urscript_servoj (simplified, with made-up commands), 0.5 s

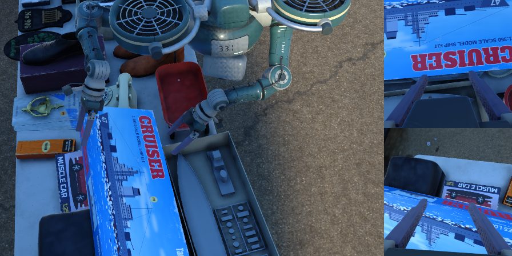R joints 46 107 -51 112 71 -66 -80, 297 -515 345, 35 -39 -85, -93 -18 -31, 80. L joints 53 -7 -79 78 56 -53 -11, 282 -224 220, 5 -68 -73, -100 -4 -3, 80. Torso joints 638. Camera 1440 -346 1737, -62 10 -78, 18 98 -2
right: servoj([0.8022, 1.8648, -0.8893, 1.9533, 1.2398, -1.1553, -1.4009])
right: rq_move(0)
left: servoj([0.9202, -0.1156, -1.3753, 1.3696, 0.9785, -0.9180, -0.1881])
left: rq_move(0)
set_torso([0.638])

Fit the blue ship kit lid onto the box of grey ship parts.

right: servoj([0.8148, 1.8671, -0.8664, 1.9494, 1.2590, -1.1836, -1.4199])
left: servoj([0.9369, -0.1139, -1.3693, 1.3899, 0.9829, -0.9366, -0.1702])
set_torso([0.585])
